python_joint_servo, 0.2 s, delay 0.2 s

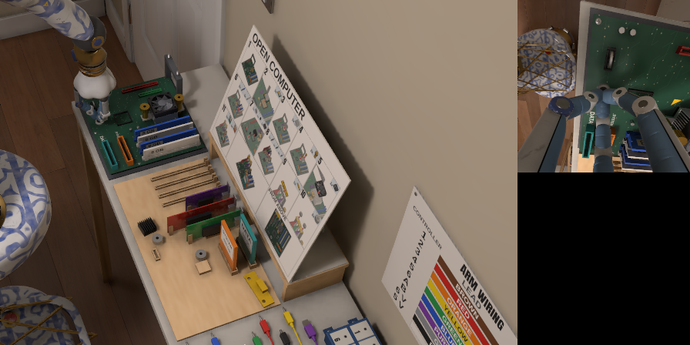R joints -51 33 -20 117 20 33 38, 397 231 42, 1 0 -100, 94 -35 0, 0, tips 0 -8 147, 6 2 146, -6 2 146. Torso joints 523. Base. Camera 121 -1083 1516, 29 55 -78, 91 -40 6
arm.servo_j([-0.887, 0.583, -0.344, 2.037, 0.348, 0.572, 0.655])
arm.gripper.move(0.000)
arm.move_thumb(0.000, -0.008, 0.147)
arm.move_index(0.006, 0.002, 0.146)
arm.move_middle(-0.006, 0.002, 0.146)
torso.move(0.523)
base.move(0.000, 0.000, 0.000)

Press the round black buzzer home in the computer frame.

arm.servo_j([-0.885, 0.593, -0.338, 2.038, 0.353, 0.566, 0.654])
arm.gripper.move(0.052)
arm.move_thumb(0.000, 0.027, 0.119)
arm.move_index(-0.032, -0.019, 0.105)
arm.move_middle(0.032, -0.019, 0.105)
torso.move(0.521)
